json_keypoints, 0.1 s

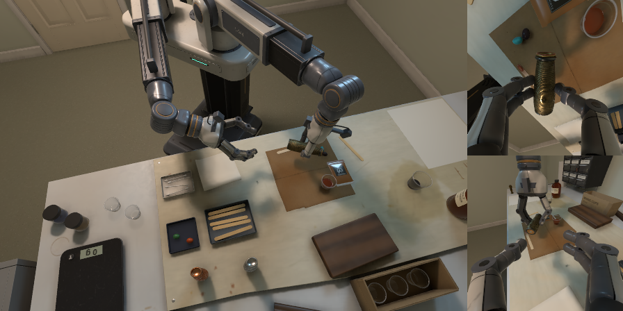R 392 479 141, -41 84 -36, 90 44 1, 57, tips 0 -38 145, 12 36 146, -12 37 146. L 286 614 72, 3 -11 -99, 98 21 0, 28, tips 0 23 145, 12 -22 146, -12 -24 146. Camera 734 647 728, -41 -28 -87, -52 85 -3
{"right": {"points": [441.7, 377.9, 184.3, 357.8, 461.5, 141.2, 427.0, 495.6, 141.6], "thumb": [0.0, -37.6, 145.1], "index": [11.5, 36.5, 146.4], "middle": [-11.5, 36.9, 146.5]}, "left": {"points": [282.4, 627.2, 191.1, 309.4, 618.6, 72.0, 262.0, 608.5, 71.9], "thumb": [0.0, 22.5, 145.0], "index": [11.5, -22.2, 146.1], "middle": [-11.5, -23.9, 146.3]}}

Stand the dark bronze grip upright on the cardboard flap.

{"right": {"points": [441.6, 377.8, 184.3, 357.4, 461.3, 141.3, 427.2, 495.7, 141.7], "thumb": [0.0, -38.0, 144.9], "index": [11.5, 36.7, 146.2], "middle": [-11.5, 37.2, 146.5]}, "left": {"points": [292.2, 624.4, 199.3, 309.9, 614.9, 79.8, 276.4, 613.4, 79.7], "thumb": [0.0, 5.6, 139.1], "index": [11.5, -9.6, 142.3], "middle": [-11.5, -9.1, 141.6]}}
